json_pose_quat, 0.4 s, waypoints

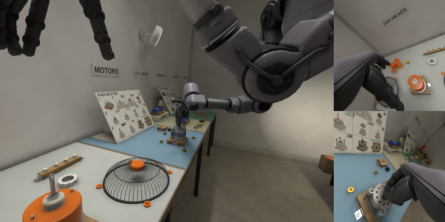R 352 -468 115, 5 -5 -100, 10 -99 5, 1, tips 16 38 123, 21 53 124, 5 53 123, -12 42 60, -27 39 55. L 604 155 394, 0 0 -100, -100 0 0, 96, tips 15 12 123, 26 -105 124, 5 -106 125, -16 -106 122, -40 -102 103. Base. Camera 468 399 360, -5 -98 -20, -100 4 5
{"right": {"position": [0.352, -0.468, 0.115], "rotation": [0.026, 0.998, 0.051, 0.025], "gripper": 0.001, "thumb": [0.016, 0.038, 0.123], "index": [0.021, 0.053, 0.124], "middle": [0.005, 0.053, 0.123], "ring": [-0.012, 0.042, 0.060], "little": [-0.027, 0.039, 0.055]}, "left": {"position": [0.604, 0.155, 0.394], "rotation": [0.000, 0.707, -0.707, 0.001], "gripper": 0.096, "thumb": [0.015, 0.012, 0.123], "index": [0.026, -0.105, 0.124], "middle": [0.005, -0.106, 0.125], "ring": [-0.016, -0.106, 0.122], "little": [-0.040, -0.102, 0.103]}, "base": [0.000, 0.000, 0.000]}

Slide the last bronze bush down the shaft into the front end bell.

{"right": {"position": [0.349, -0.465, 0.110], "rotation": [0.016, 0.998, 0.050, 0.018], "gripper": 0.002, "thumb": [0.015, 0.038, 0.123], "index": [0.021, 0.055, 0.124], "middle": [0.005, 0.055, 0.124], "ring": [-0.012, 0.041, 0.060]}, "left": {"position": [0.602, 0.157, 0.394], "rotation": [0.000, 0.707, -0.707, 0.000]}}
